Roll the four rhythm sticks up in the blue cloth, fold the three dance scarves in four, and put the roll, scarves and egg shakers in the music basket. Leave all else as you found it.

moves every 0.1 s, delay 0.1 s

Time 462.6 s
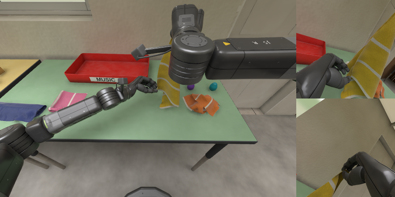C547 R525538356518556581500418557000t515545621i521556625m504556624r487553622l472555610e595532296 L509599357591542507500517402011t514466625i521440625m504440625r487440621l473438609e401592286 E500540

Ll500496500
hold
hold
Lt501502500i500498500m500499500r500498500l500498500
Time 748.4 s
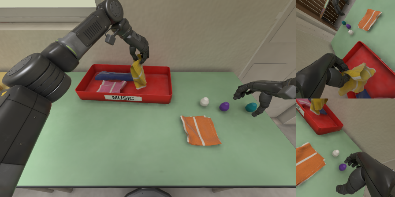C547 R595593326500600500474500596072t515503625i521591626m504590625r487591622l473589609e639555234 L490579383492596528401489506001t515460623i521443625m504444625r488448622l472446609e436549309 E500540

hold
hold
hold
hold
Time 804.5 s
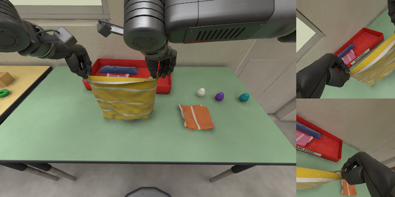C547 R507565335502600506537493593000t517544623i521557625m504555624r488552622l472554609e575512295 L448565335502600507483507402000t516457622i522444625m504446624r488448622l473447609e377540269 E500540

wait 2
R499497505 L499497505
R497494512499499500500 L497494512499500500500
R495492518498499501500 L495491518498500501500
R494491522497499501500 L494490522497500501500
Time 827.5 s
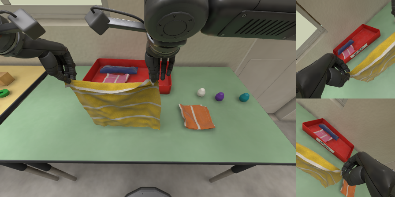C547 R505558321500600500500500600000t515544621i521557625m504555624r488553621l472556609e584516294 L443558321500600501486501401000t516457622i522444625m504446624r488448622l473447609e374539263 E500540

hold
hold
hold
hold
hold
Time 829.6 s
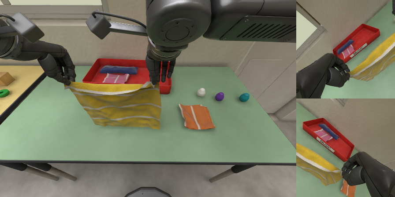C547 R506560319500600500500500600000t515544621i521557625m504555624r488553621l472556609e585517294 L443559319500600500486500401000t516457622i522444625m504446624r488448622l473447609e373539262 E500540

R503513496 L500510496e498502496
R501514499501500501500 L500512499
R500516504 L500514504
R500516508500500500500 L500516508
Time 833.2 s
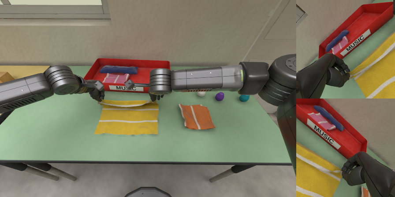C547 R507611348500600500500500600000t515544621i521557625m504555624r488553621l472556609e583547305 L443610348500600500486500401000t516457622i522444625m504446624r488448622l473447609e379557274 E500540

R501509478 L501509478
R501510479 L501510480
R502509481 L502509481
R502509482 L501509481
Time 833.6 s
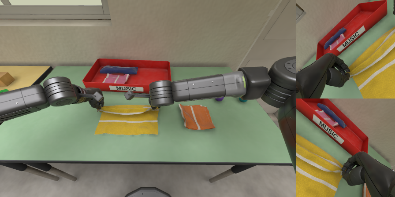C547 R507615340500600500500500600000t515544621i521557625m504555624r488553621l472556609e584548305 L444614340500600500486500401000t516457622i522444625m504446624r488448622l473447609e376558270 E500540

R501509484 L501508483
R501508486 L501508486
R500506489 L501507489
R500505492 L501505492
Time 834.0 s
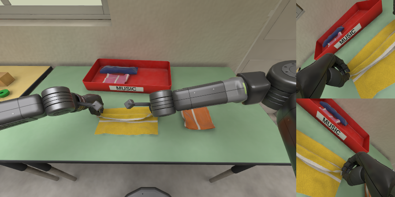C547 R508619334500600500500500600000t515544621i521557625m504555624r488553621l472556609e585551305 L444618333500600500486500401000t516457622i522444625m504446624r488448622l473447609e374560267 E500540

R500503495
L500501498
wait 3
L501500500
R501501499
R501502497e499497500 L501502498e500497501
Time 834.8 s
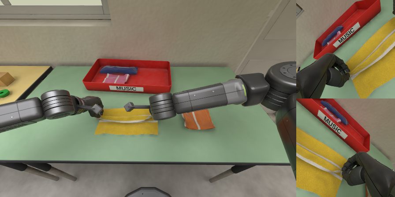C547 R508619332500600500500500600000t515544621i521557625m504555624r488553621l472556609e585551305 L444618332500600500486500401000t516457622i522444625m504446624r488448622l473447609e374560266 E500540

R501504494 L501504494
R501505491 L501505491
R501506488 L501507489
R501507487 L500508489
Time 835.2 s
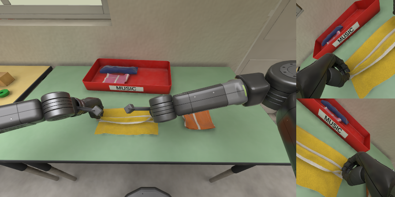C547 R508620330500600500500500600000t515544621i521557625m504555624r488553621l472556609e585551305 L444619330500600500486500401000t516457622i522444625m504446624r488448622l473447609e373560265 E500540

R501507487 L500508489
R501507487 L501508489
R502507488 L502508489
R501507490 L502507490500500501500
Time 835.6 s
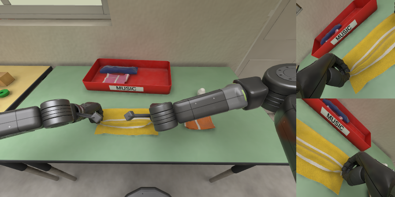C547 R508623325500600500500500600000t515544621i521557625m504555624r488553621l472556609e585553305 L444622326500600500486500401000t516457622i522444625m504446624r488448622l473447609e372561263 E500540

R501506491t501505499 L501506491
R501503493t501503500i500496499 L500504493t500494498i499506498m500501500l500499500
R502501496t501502500 Lt500501500i499502499m500499500r500497500l500496500
R502499498t501500500i500497499m500501500r500501500l500501500 L499499498t499509502i500496500m500494501r500491500l500495500
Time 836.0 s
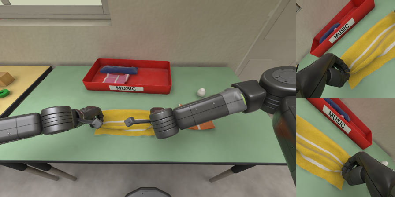C547 R509625322500600500500500600000t515545622i521557625m504556624r488553621l472556609e584555305 L445625323499600500486500401000t516457622i521444625m504446624r488448622l473447609e372562262 E500540

R503499498t500496501i500499500m500501501r500503500l500503500 L498498499t499508502i500499500m500496501r500494500l500494500
R503498498t500487502i500506500m500507501r500509500l500508500 L497498498t499513502i500492500m500492501r500491500l500494500
R503498498t500490502i500504501m500503501r500505500l500505500 L498498498t500504501i500498500m500498500r500498500
R503498498t500489501i500507500m500507500r500509500l500508500 L498498498t500507500i500493500m500494500r500493500l500493500
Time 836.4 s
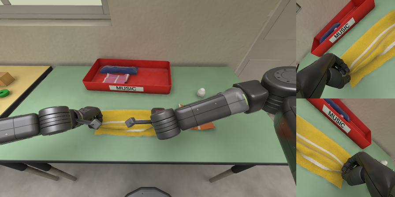C547 R509624321500600500500500600002t515540623i521557625m504558625r488556621l472559609e585555305 L444624322499600500486500401009t515465624i521441625m504441625r488441622l473440609e371562261 E500540

R503498498t500496500i500503500m500503500r500504500l500503500 L498497498t500501500i500498500m500498500r500498500l500496500
R504496498t500494500i500506500m500506500r500507500l500507500e503493499 L497496497t500506500i500494500m500493500r500493500l500492500
R505494497t500497500i500503500m500503500r500503500l500502500 L496494497t500502500i500498500m500498500r500498500l500498500
R505492497t500494500i500506500m500506500r500506500l500506500 L495492497t500506500i500494500m500494500r500494500l500493500
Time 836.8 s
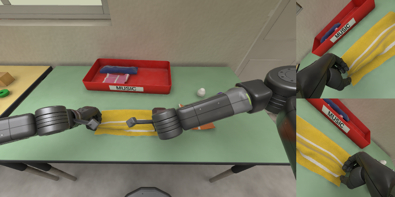C547 R511623320500600500500500600018t515530624i521564625m504564625r488564621l472566609e586553304 L443623321499600500486500401020t515471624i521435625m504436625r488435622l473434609e370561260 E500540

R505489496t500498500i500502500m500503500r500502500l500501500 L496489497t500501500i500498500m500498500r500499500l500499500
R504488497t500494500i500506500m500506500r500506500l501507500 L497487497t500506500i500494500m500494500r500494500l500494500
R502487499t500498500i500501500m500501500r500501500l501502500 L499487498t500502500i500499500m500499500r500499500l500499500
R501489500t500493500i500506500m500506500r500506500l500507500 L500489500t500507500i500494500m500494500r500494500l500494500
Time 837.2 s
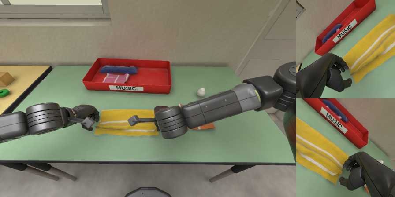C547 R512619319500600500500500600028t515526624i521569625m504569625r488569621l472570609e589550303 L441618320499600500486500401029t515475624i521431625m504431625r488431622l473429609e369560257 E500540

R500490500r500505500l500505500 L501491500
R500494500 L501494500
hold
R501500499
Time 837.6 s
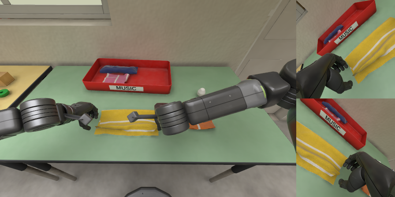C547 R512614319500600500500500600040t515519624i521574625m504575625r488575622l472577609e589548303 L441614320499600500486500401041t514481624i521425625m504425625r488425622l473423609e369558256 E500540

L500500499
hold
R500500501500499500500 L500500499500499499500
R500499506499495501500 L501500499500498499500
R501498511499491502500r500499500 L501499498501496498500t501500500i500501500m500501500
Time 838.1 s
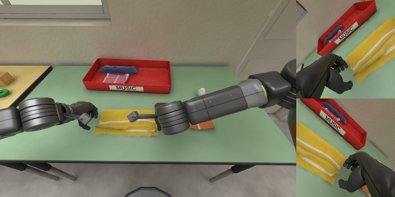C547 R512614319500600500500500600041t515519624i521575625m504575625r488576622l473577609e589548303 L441614320500600500487500401042t514481624i521425625m504425625r488425622l473423609e369558256 E500540

R502497515498488503500 L501498497501494497500
R502496517498485504500e519496489 L500497497501493496500t500499500
R501496519498483504500t500501500m500499500l500499500 L501497497500492496500t500499500r500501500
R502496519498482504500m499500500 L502498497500491496500l500501500e500497501
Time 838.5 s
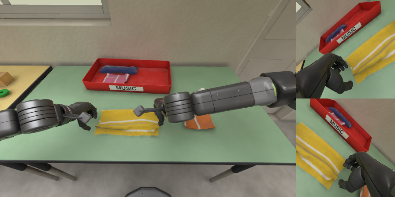C547 R512613326496600497481503598041t515519624i521575625m504575625r488575622l473577609e598546299 L441613319504600501495501400041t515481624i521425625m504426625r488425622l473423609e369558255 E500540

R502496519498482504500t501505500i499498500m500499500 L503498497500491496500t500494499i500502500m500501500
R502496519498482505500t501500500i499500500m500501500r500499500l500499500 L504498497501491495500t500499500i500499500m500499500r500501500
R501497518498482505500t501504500i500498500m500499500 L504499497501491495500t500496500i500502500m500501500
R501498517498482505500t500499500i501500500m500500501 L504499498501492496500t500502500i500500501
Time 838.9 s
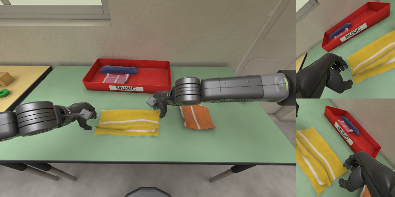C547 R513611333493599493459504591037t515522624i521574625m504574625r488575622l473577609e602547296 L442612318510599502506501400036t515478624i521426625m504426625r488426622l473424609e369558256 E500540

R501498516498482504500t500504500i500498500m500499500 L505499498500492496500t500501500i500501500
R501498515498482504500t500499500i500501500r500499500l500499500 L505499498500491496500i500501500m500501500r500501500l500501500
R501498513498482504500i500499500m500498499 L505500498500491495500
R501499512498482504500e498508502 L506500498501492495500m500499500
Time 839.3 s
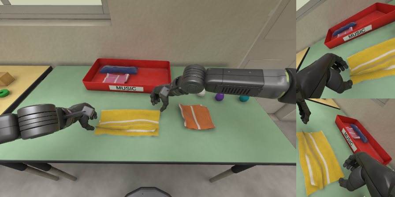C547 R513610339489599487438504578035t515523624i521573625m504574625r488574622l472576609e604548295 L444611318516599504519501402037t515479624i521427625m504427625r488426622l473424609e369559257 E500540

R501500511498482504500m500499500e497511503 L507500498501492496500t500495500i500503500m500501500
R500500510498482504500i500501500m500501500r500499500l500499500e494514505 L507500498501491496500t500500501i500501500m500499500r500501500l500501500
R499501509499481504500t500505500i500498500m500499500e492517506 L507501499500489497500t500496500i500502500m500502500
R497500508499481503500t499500500i499500500m500501500 L508500499500488498500t500501500i500499500
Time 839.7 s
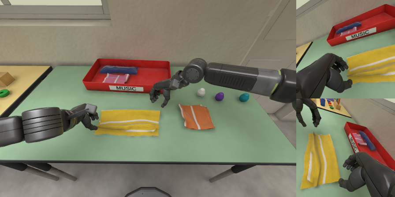C547 R513610344488597481420502560036t515521624i521572625m504573625r488573622l472575609e603552296 L447611317521597508530501405033t515477624i521429625m504427625r488427622l473425609e371560260 E500540

R492501506500481502500t500504500i500497500m500499500 L511501499501487499500t500501500
R487502506500481501500t500498500i500500501 L514502498501485500500i500499500l500501500
R481503506500481501500t500499500i500500501m500498500 L516502498501484501500t500501500
R478503505500482501500r500499500l500499500 L518502499501485501500i500501500
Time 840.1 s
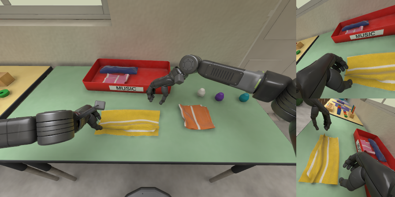C547 R510610347490597477407500537033t515524624i521571625m504572625r488572622l472574609e596559300 L451612317521597512548501412034t515478624i521428625m504428625r488428622l473425609e376562270 E500540

R474503504501481501500i500500499 L520503500500485501500e533506540
R473504504501481501500i500499499 L520504500500485501500e536504538
R472504504501481501500 L520503500500484501500t500499500m500501500r500501500e538500536
R473504503500482501500 L520503499501484501500m500499500l500501500e539498533
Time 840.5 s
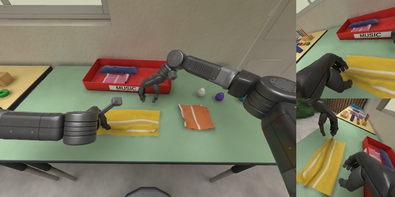C547 R500611349495597476401498512034t515522624i521571625m504571625r488571621l472574609e581562306 L458612317517597517565502424034t515478624i521429625m504429625r488428622l473426609e388564286 E500540

R475504501500482501500t500505499i500497500m500499500 L519503499501485501500t501494499i500503500m500501500e538496528
R478505500501483501500t500501500i500501500m500501500 L518504499501486501500t500499500i500501500e536487525
R481505499502487500500t500505499i500498500m500499500 L516504500500488501500t500501500e533481521
R483506497502491500500t500498500i500501500 L515504501499490501500i500499500e530484516
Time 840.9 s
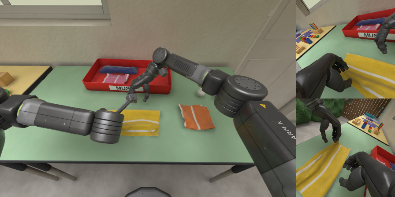C547 R489613350500597475401496484031t515525624i521570625m504571625r488571621l472574609e558564309 L466614318511597522581504442029t515475624i521431625m504429625r488429622l473427609e407560300 E500540

R484506496502493501500m500499500 L514505502498491501500i500499500e526491512
R485507494502493501500t500497501 L514506503498492501500e524493511
R486508493502494501500t500499501 L513508503498492501500e523497509
R487509492502494500500 L513507504499492501500e522498508
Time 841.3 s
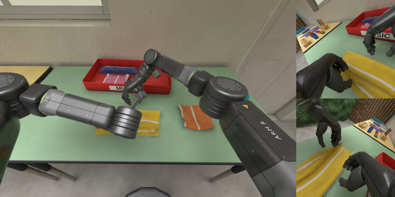C547 R483615348502597478404496473032t515523624i521570625m504570625r488571621l472574609e550566309 L472616319507598521588504453032t515477624i521430625m504430625r488429622l473427609e417557304 E500540

R488508492502494500500 L511507503499492501500e520500506
R490508491501495501500 L510507503499493501500e517500506
R493506493501496501500 L508506503499495501500e513498504
R495505494 L506504502500497500500e509497503
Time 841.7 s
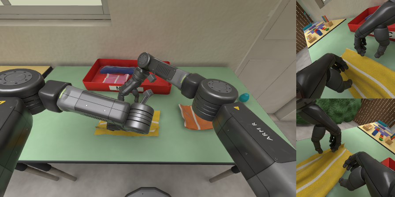C547 R478618346503598480406496467032t515523625i521570625m504570625r488571621l472574609e547567308 L475619320504598520592504461032t515477624i521430625m504430625r488429622l473427609e423557306 E500540

R497502496501498500500 L503501500500498500500e505497501
R499502498
R500500500500500500500 L500500500
hold
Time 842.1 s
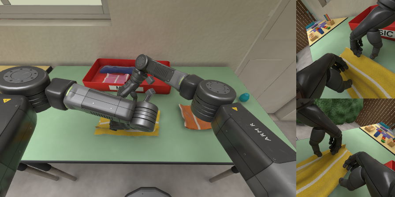C547 R477620345503598481407496464032t515523625i521570625m504570625r488571621l472574609e546567308 L477619321503598519593504465032t515477624i521430625m504430625r488429622l473427609e426556307 E500540

hold
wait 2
R500499499 L500500498
hold
hold
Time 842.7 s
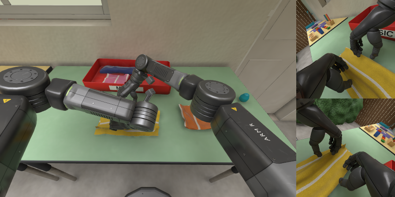C547 R477620345503598480407496464032t515523625i521570625m504570625r488571621l472574609e546567308 L477620321503598519593504464032t515477624i521430625m504430625r488429622l473427609e425556307 E500540

hold
R500502498 L500503499e501497500
R500505498 L500505499e503495501
R501507498 L501506499500501500500e503495501
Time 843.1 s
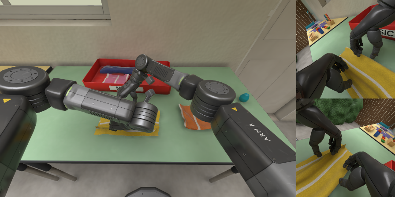C547 R477620345503598480407496464032t515523625i521570625m504570625r488571621l472574609e546568308 L477621321503598519593504464032t515477624i521430625m504430625r488429622l473427609e426555307 E500540

R501509498 L501507500e503498501
R501508498 L501508500e502500500
R501509497 L501509499
R501508497 L501509499500501500500
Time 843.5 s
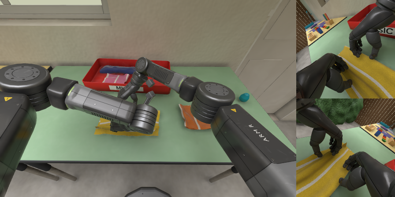C547 R477624344503598480407496464032t515523625i521570625m504570625r488571621l472574609e546570308 L477624321503598519593504464032t515477624i521430625m504430625r488429622l473427609e427555307 E500540

R501509497 L501509499
R501507498 L501507499
R500505498499500500500 L501505499
hold
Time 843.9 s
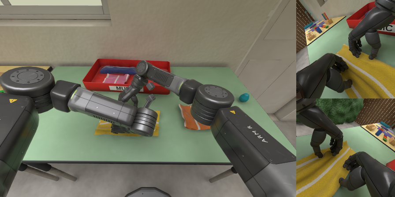C547 R477626343503598480407496464032t515523625i521570625m504570625r488571621l472574609e547571308 L477626321503598519593504463032t515477624i521430625m504430625r488429622l473427609e427557307 E500540

R500501499500500500500
L500501499
hold
hold
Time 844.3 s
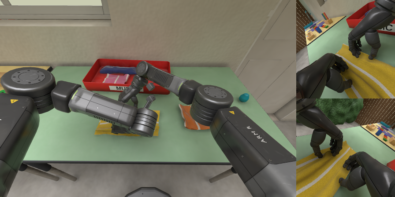C547 R477627343503598480407496464032t515523625i521570625m504570625r488571621l472574609e546571308 L477627321503598519593504463032t515477624i521430625m504430625r488429622l473427609e427557307 E500540

hold
R500501499 L500501499
R500503499 L500502500
R500504498 L500504500
R500504498 L500504500
R501503498m500501501 L501504500
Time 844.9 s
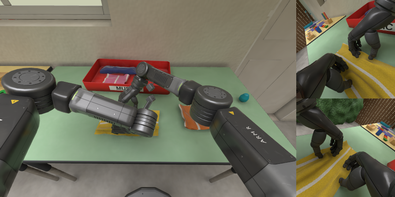C547 R477628343503598480407496464032t515523625i521570625m504570625r488571621l472574609e546572308 L477628321503598519593504463032t515477624i521430625m504430625r488429621l473427609e427558307 E500540

R501503499
R501504499 Lm500499501
Rr499500500
L500503499
Lr499500500
hold
Rt500499500
Rr501500500 Lm500499501
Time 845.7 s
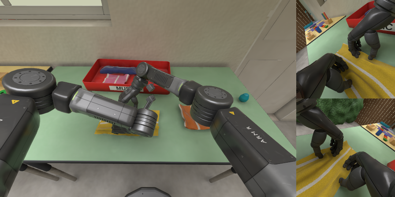C547 R477628343503598480407495464032t515523624i521570625m504570625r487571621l472574609e547572308 L477628322503598519593504463032t515477624i521430625m504430625r487429621l473427609e427558308 E500540

Rm500502501 Lt501500501
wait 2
Rm500501501l500499500 Lt500499500r501500500
Rt500502499r500495500l500495500 Lt500497499i500501500m500501500r501505500l500505500
Rt500506499i500498500m500499500r500494500l500494500 Lt500493499i500503500m500502500r500506500l500506500
R501504499499500501500 L500504500501500501500
Lt500495499
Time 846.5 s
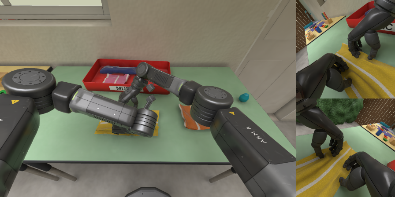C547 R477628343503598480407495464028t515526624i521569625m504569625r488567621l472569609e547572308 L477628322503598519593504463026t515473624i521432625m504431625r487434621l473432609e427558308 E500540

Rt500503500i500498500m500499500l500498500 L501503499t500496499i500502499m500501500r500502500l500502500
R500504499500500500500r500499500 L500503499500500501500i500502499m500502500r500502500l500502500
R500504499500500501500t500502500r500498500
Rt500502500i500498500m500499501l500499500 L501503499500500501500
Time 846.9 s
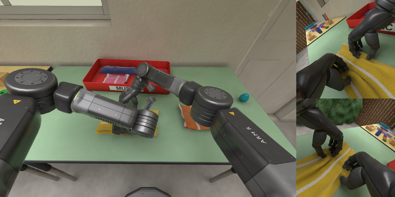C547 R477628343502598479407494464023t516530624i521567625m504568624r488565621l472566609e547573308 L477628322501598520593506463020t516468623i521434624m504432624r487436621l473434609e428558308 E500540

Rm500499501r500498500l500498500
Rt500502500
Rt500502500i500498500m500498500r500498500l500498500
Rm500498500 Ll500501500
Rt499502500m500498500r500498500
Ri500499500m500498500l501499500 Le498507500
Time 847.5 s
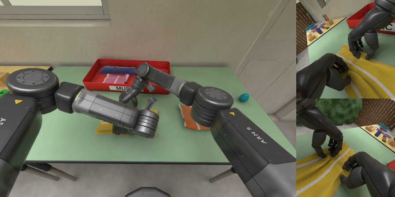C547 R477628343501598479407493464019t516532624i521565625m504566625r488562622l472564609e547573308 L477628321501598520593507463019t516468623i521434624m504433624r487436621l473435609e429558308 E500540

Rt500506499i500497499m500497500r500498500l501498500 Lt500496499i500503500m500501500
R501504500499501501500t500509497i500495498m500496499 L500503500501500500500t500492498i500504499m500502499
Rt500509497m500496499r500498500 L500503499501500501500m500503500r500501500
R502503500t500507498i500497500l500499500 L501503499i500503499r500502500
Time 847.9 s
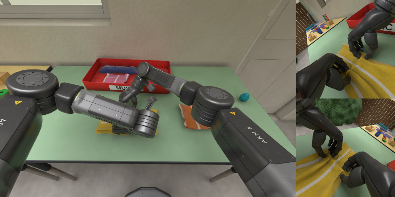C547 R477627343500598479407492465010t517537622i521561624m504563624r488561621l473562609e548573307 L477627321500598521593508463013t516463622i521437624m504434624r487437621l473435609e429559308 E500540

R502503499500500501500i500498500m500498500 Lt500497499i500502500l500501500
R502503499499500501500r500498500 L501503499500499501500m500502500
R501504499i500498499m500498500r500497500l500498500 Lt500498500i500501500r500501500l500502500
R501503499499500501500t499502500i500498500 L501503499501500501500i500501500
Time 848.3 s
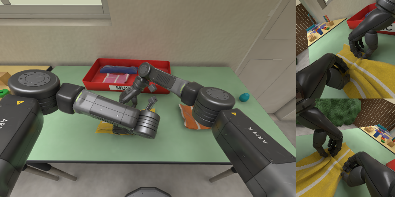C547 R477627343498598479407490465003t517542621i521558624m504561624r488560622l473561609e548573307 L477627321499598521593509463007t516460621i521439624m504436624r487438621l473436609e430559308 E500540

Rm500498500 Lt500498500i500502500r500501500
R502504499r500498500l500499500 Lm500502500r500502500l500501500
Rt500502499i500498499m500498500r500498500l500498500 Lt500498500i500502500
Rt500503499i500497499m500498500r500497500 Ll500501500
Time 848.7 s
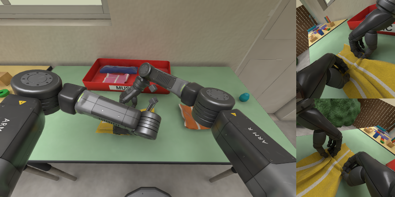C547 R477627343497598478407489465000t516543621i521557624m504558624r488557622l473558609e549574307 L477627321497598522592511463003t516458622i521441624m504438624r487441621l473439609e430559308 E500540

Lt500498500i500502500m500502501r500502501l500502500
Lt500497499i500503499m500502500
Rm500499500 Lm500502500r500502500
Rl500499500 Lt500496499m500502500r500502500l500502500e498509499
R502504500t500504499i500496499m500499500 Li499503499m500502500
R502503500r500498500 Lt501496499
Rt500505498 Lt501495498i500504499
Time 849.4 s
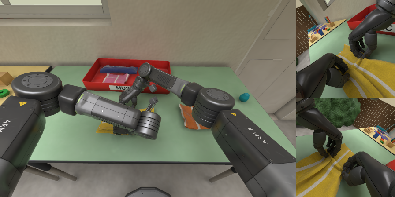C547 R477627343497598478407489465000t516543621i521557624m504557624r488557622l473557609e548574307 L477627321497598522592511463001t516457622i521441624m505440624r487442621l473441609e430561308 E500540

Ri499495499m500498499r500498500l500499500 L501502499m500502500r500502500
Rr500498500
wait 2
Rt500506498 Li499505499
hold
Ll499501500
Rm500498500r500498500
R502502500 L500502499m500502500
hold
Ri500495498l500499500 L501501499t500494498
